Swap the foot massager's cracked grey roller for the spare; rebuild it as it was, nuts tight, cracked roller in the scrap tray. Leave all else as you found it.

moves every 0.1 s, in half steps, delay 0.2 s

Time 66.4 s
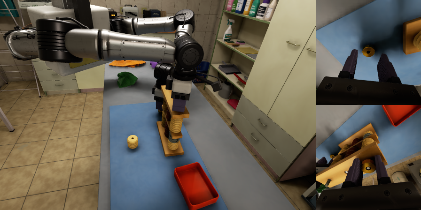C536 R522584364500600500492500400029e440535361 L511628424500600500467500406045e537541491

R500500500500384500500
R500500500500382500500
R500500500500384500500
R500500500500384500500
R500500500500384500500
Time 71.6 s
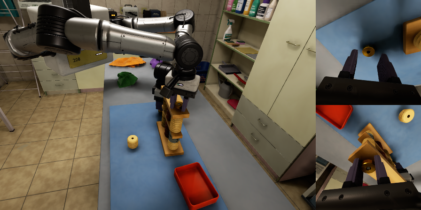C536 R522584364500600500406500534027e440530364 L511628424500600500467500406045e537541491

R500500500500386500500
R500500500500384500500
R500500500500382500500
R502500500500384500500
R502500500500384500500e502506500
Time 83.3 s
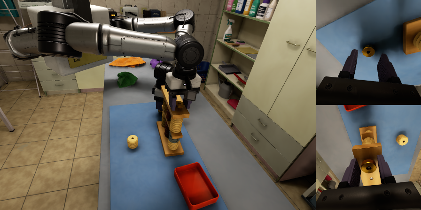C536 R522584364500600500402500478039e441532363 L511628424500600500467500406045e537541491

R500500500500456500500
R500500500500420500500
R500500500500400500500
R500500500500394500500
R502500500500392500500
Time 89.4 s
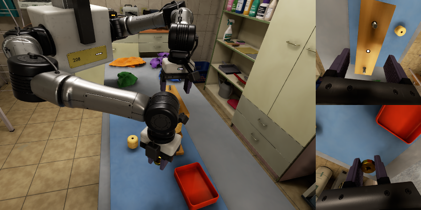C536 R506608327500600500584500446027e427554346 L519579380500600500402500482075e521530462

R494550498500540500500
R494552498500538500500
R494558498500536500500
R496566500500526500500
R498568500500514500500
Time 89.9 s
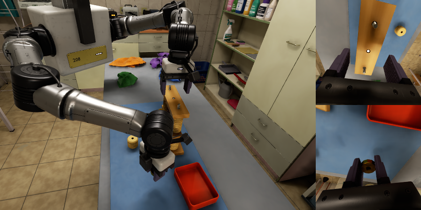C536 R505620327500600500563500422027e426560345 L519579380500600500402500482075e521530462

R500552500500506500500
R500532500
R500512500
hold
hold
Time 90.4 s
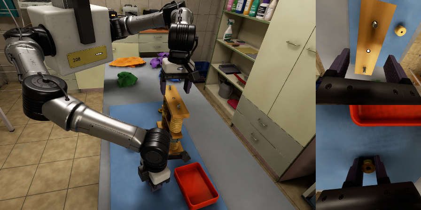C536 R504636327500600500549501413027e428568347 L519579380500600500402500482075e521530462

hold
R500500500500500500517 L500510500
L500520500
L500536500
L500542500
L500540500
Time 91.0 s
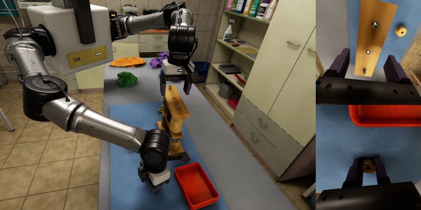C536 R504637327500600500549500413027e428569347 L519580380500600500402500482075e522531462

L500528500
L500512500
L500504500
hold
L500500500500500500460
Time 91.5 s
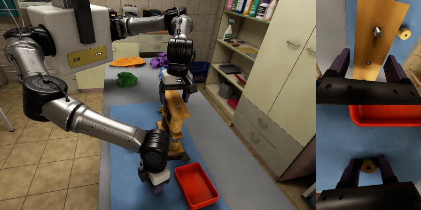C536 R504637327500600500549500413044e428569347 L519589380500600500402500482075e523535461

L500500500500500500460
L500500500500500500460
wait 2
L500500500500500500460
L500500500500500500460
L500500500500500500490
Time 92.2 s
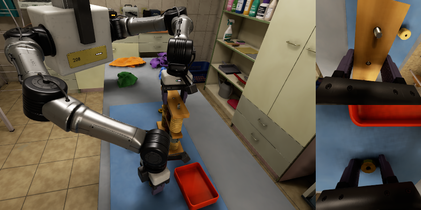C536 R504637327500600500549500413044e428569347 L519589380500600500402500482057e523535461

R500490500 L500500500500500500490
R500474500 L500500500500500500490
R500460498e495470492
R500458500 Le498496498
R500466500
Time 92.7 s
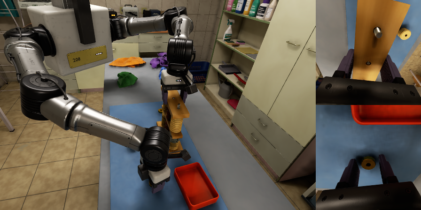C536 R504633327500600500549500413044e427567346 L519589380500600500402500482056e523535461

R500482500
hold
hold
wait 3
L500488500
R500500502500500498508 L500472500
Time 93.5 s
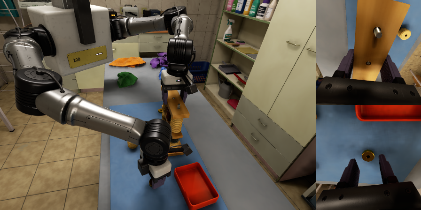C536 R504628326500600500549500413044e427563345 L519589380500600500402500482056e523535461

R497496514502502494500 L500454500
R496488528505504490500 L502446502
R492480551509508479500 L509448513e499472512
R487472571512510471500 L522458529e508474528
R484466585516510467500 L542476553e524486550
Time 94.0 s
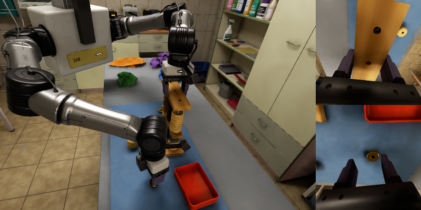C536 R503627329504600502548500412052e423561343 L519581380500600500402500482056e522531462

R484464589516510465500 L555496572e533494570
R484466591516512465500 L564516582502498500500e538508580
R484464589518512465500 L562534580e535516576
R484462587518512465500 L555556570500498500500e533526566
R486464587516512465500 L544574559500498500500e526532556
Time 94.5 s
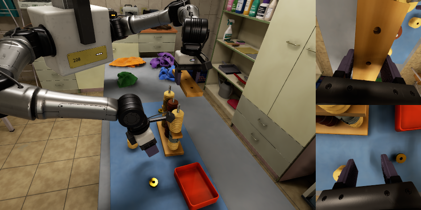C536 R500618353536593511538497407052e406557334 L532578396500600500402500481056e528528476

R492464587516510465500 L537588548500498500500
R498466584516510465500 L533594542500498500500
R508464584514512465500 L531596540500498500500
R520466583514512465500 L531596538500498500500e514544527
R532468580512510465500 L531598538500498500500e512546523
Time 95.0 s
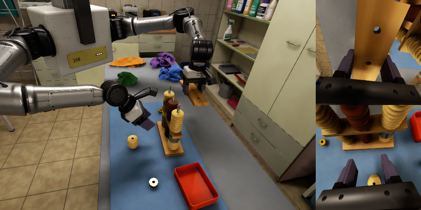C536 R498609373562577517529498404052e396559331 L542596409500600500402500480056e536538489

R537470572510510465500 L531596538500498500500e510546521
R534476554508508473500 L527598538500498500500e508546522
R524484534505506482500 L524594534
R513492515501504490500 L517586521500498500500
R504498506 L509570509
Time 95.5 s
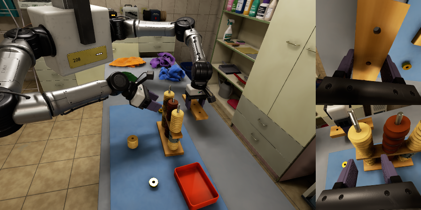C536 R506601393584552516519500402052e403572334 L551625420500600500402500478056e539550496

L502548502
L502530500
L500514500
hold
hold
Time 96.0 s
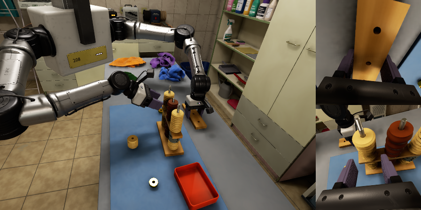C536 R507600394585550515518500402052e404575335 L552639422500600500403500477056e539559495

R512502501 L500500500500500500518
R526504504
R541506509
R549506511
R547506509e539494519
R534504506
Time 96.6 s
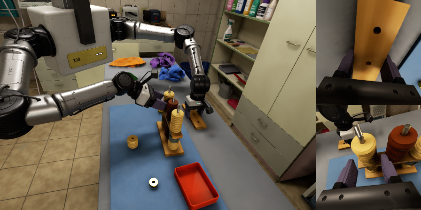C536 R512601394585550515518500402052e408576337 L552639422500600500403500477059e539560495

R518500503
hold
hold
R500500500500500500460
R500500500500500500460
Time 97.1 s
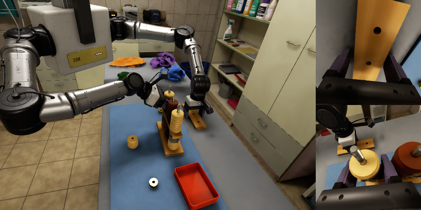C536 R519602396585550515518500402052e415575340 L552639422500600500403500477074e539560495

R500500500500500500460
hold
R500500500500500500460
R500500500500500500460
R500500500500500500490 L500498500
R500500500500500500490 L500484500
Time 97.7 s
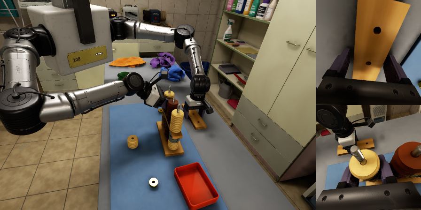C536 R519602396585550515518500402041e415575340 L552639422500600500403500477074e539560495

R500500500500500500490 L500466498
L500456498
L500458500
L500474502e500480502
L500490500
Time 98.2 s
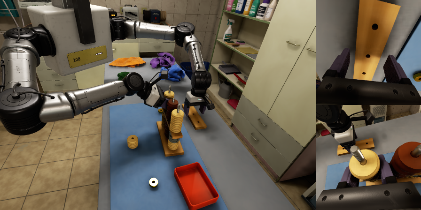C536 R519602396585550515518500402041e415575340 L552632421500600500403500477074e539557496

hold
hold
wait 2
R500488500
R500474500
R500450500
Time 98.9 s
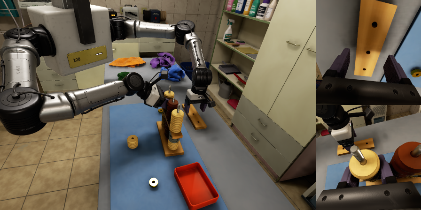C536 R519602396585550515518500402041e415575340 L552630422500600500403500477074e539554497

R500430500e504448494
R500412498e504434494
R500408498e500432494
R500408500e502436498
R498414500e500440500 Le500500500
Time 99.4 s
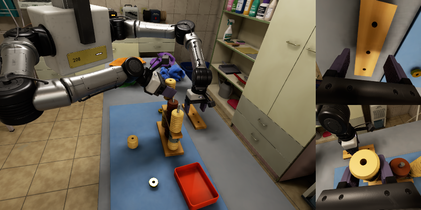C536 R519585396585550515518500402041e415565338 L552630422500600500403500477074e539554497

R486438501500496500500e492458497
R468464502500494500500e475474488
R444504504500490500500e456502477
R428542505500484500500e442524472
R431572513502480500500e446544474
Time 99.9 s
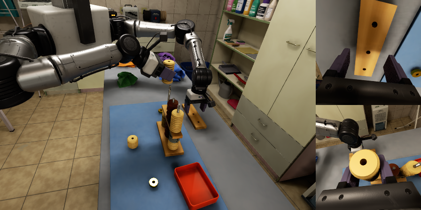C536 R515569396585550518521500402041e413552337 L552630422500600500403500477074e539554497

R445594520500480500500e461562485
R466600524500482500500e480566495
R480610525500482500500e488568501
R484612525500482500500e494566506
R484608525500482500500e497564510
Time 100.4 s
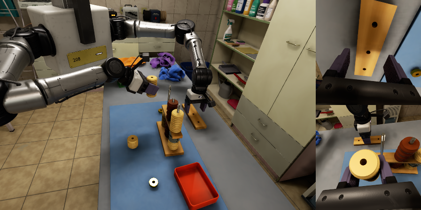C536 R501590401581550531536500407041e402564333 L552630422500600500403500477074e539554497

R486608525500484500500e499560512
R488606523500486500500
R489596515500490502500
R495578508
R498552502500498500500
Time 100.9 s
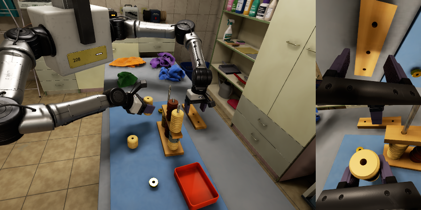C536 R497619407576550543549500413041e401581335 L552630422500600500403500477074e539554497

R500532500
R500514498
hold
hold
R500500500500500500521
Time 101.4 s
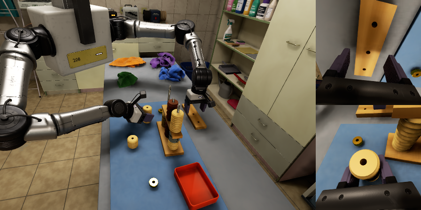C536 R497629408575550544551500414041e400589337 L552630422500600500403500477074e539554497

hold
hold
hold
hold
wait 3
R500496500
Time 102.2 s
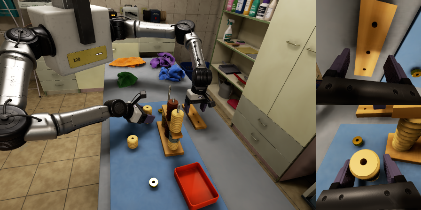C536 R497629408575550544551500414061e400589337 L552630422500600500403500477074e539554497

R500488500
R502472500e506476494
R502454500e507462489
R500436500e507452487
R500426500e505450488
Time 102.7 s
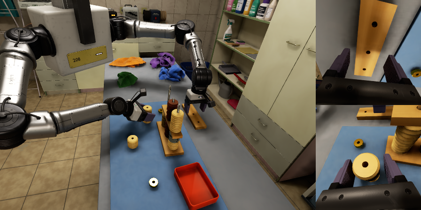C536 R497625408575550544551500414062e400587337 L552630422500600500403500477074e539554497

R498430496500502500489e501452488
R493442486500504500500
R492456468500510500500
R498466442500520500500
R517476425500526500500
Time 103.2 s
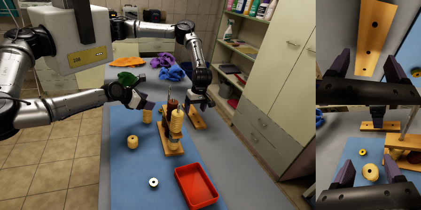C536 R496608406576550542549500413061e400575333 L552630422500600500403500477074e539554497

R538478417500528500500e490486495
R553480420500528500500e506486500
R559480424500526500500e516486503
R550486438500522500500e518492505
R535490457500514500500
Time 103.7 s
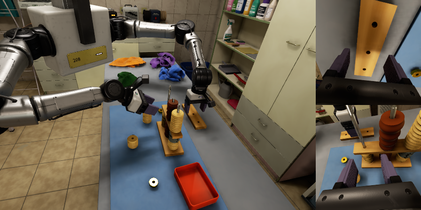C536 R503602386583550524527500404051e396572331 L552630421500600500403500477074e539554497

R518496477500508500500
R507498491
hold
hold
hold
